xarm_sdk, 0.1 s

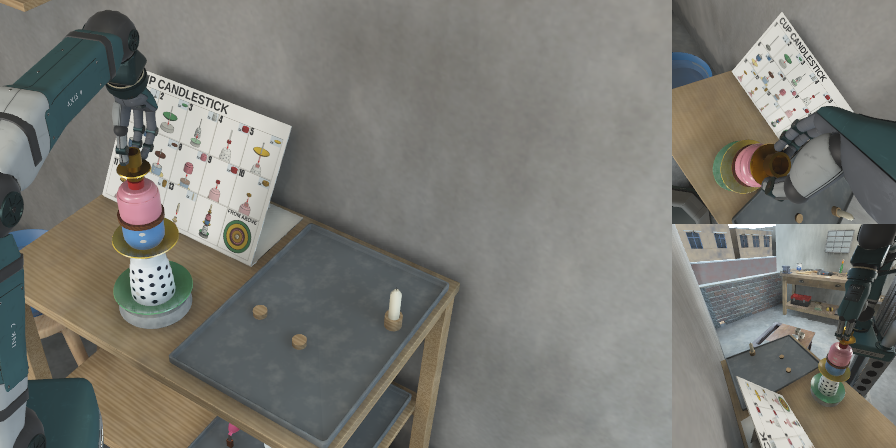R 199 471 353, -15 -31 -94, 36 87 -34, 36, tips 15 21 124, 24 72 125, 7 73 125. Base. Camera 422 -650 1121, 8 76 -64, 100 -9 3
arm.set_servo_cartesian([199.0, 470.9, 353.1, -160.1, -1.3, 157.2])
arm.set_gripper_position(319)
arm.move_thumb(14.8, 21.2, 124.1)
arm.move_index(24.1, 72.1, 124.9)
arm.move_middle(6.9, 72.5, 125.1)
base.move(0.0, 0.0, 0.0)

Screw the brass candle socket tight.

arm.set_servo_cartesian([196.6, 470.8, 353.0, -159.9, 6.9, 185.8])
arm.set_gripper_position(270)
arm.move_thumb(14.8, 26.2, 124.1)
arm.move_index(24.1, 69.1, 124.9)
arm.move_middle(5.9, 67.5, 125.0)
base.move(0.1, 0.0, 0.0)
